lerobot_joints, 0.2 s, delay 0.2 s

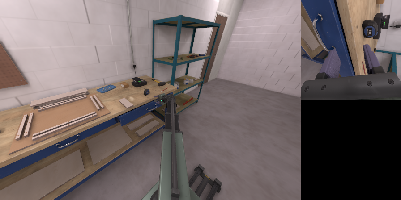R joints 50 124 124 57 -55 21, 633 -496 946, 90 0 -44, 44 0 90, 51. Torso joints 557. Base. Camera 24 112 1461, 65 -55 -52, -65 -76 0
{"j1.pos": 49.8, "j2.pos": 124.2, "j3.pos": 124.3, "j4.pos": 57.2, "j5.pos": -54.5, "j6.pos": 20.6, "grip.pos": 54, "t1.pos": 556.8, "forward.pos": 0.0, "left.pos": 0.0, "turn_left.pos": 0.0}

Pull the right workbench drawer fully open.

{"j1.pos": 49.9, "j2.pos": 123.8, "j3.pos": 123.8, "j4.pos": 58.4, "j5.pos": -54.3, "j6.pos": 19.9, "grip.pos": 54, "t1.pos": 508.8, "forward.pos": 0.0, "left.pos": 0.0, "turn_left.pos": 0.0}
